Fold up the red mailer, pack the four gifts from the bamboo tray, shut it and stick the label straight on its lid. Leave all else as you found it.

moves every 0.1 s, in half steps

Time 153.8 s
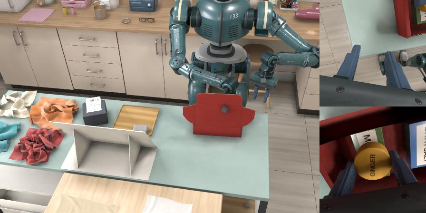C541 R568804569500600500401500515054e513752620 L607782580488598483417500556041e679751619

hold
hold
hold
hold
R491448506e481478492
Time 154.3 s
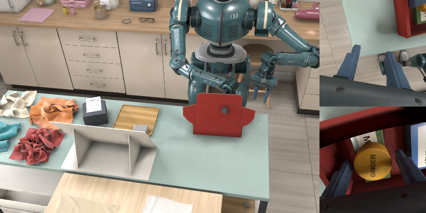C541 R568805569500600500401500515070e513752620 L608783580488598483417500556041e679751619

R477404513e460460488
R438412521
R398452528
R374480532
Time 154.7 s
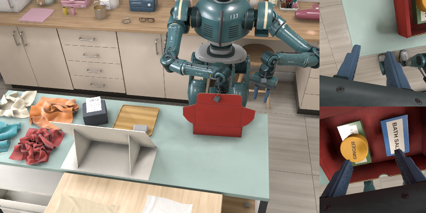C541 R556789572500600499401500515070e498747620 L608783580488598483417500556041e679751619

R371492532
R370496534
R368496533502498501500e397496559
R367498527502492501500e404488562
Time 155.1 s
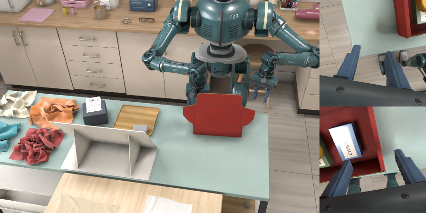C541 R529788579500600499401500515070e475748630 L608782580488598483417500556041e679751619

R370498520502480501500
R374498503502452501500
R378498489503426499500
R384500476500412500500
